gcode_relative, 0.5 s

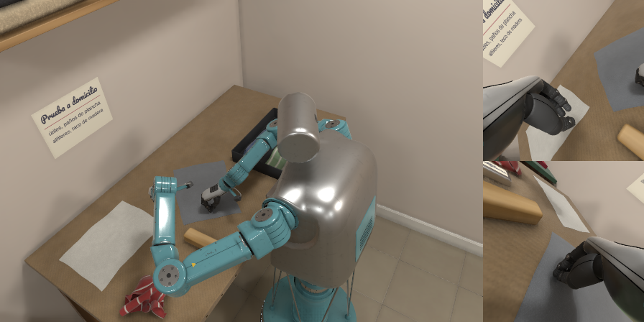R 476 56 814, 9 6 -99, 81 58 11, 0, tips 13 48 122, 23 48 125, 3 51 125. L 521 253 1003, -1 0 -100, -97 26 0, 12, tips 15 -34 124, 21 -60 126, 4 -60 126. Base. Camera -237 784 2006, 43 -59 -68, -83 -55 -6

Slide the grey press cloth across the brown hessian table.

T1 G91 G1 X-36.3 Y-10.0 Z0.0 A0.0 B0.2 C7.2 S0.2
T2 G91 G1 X0.0 Y0.0 Z0.0 A0.0 B0.0 C0.0 S12.1
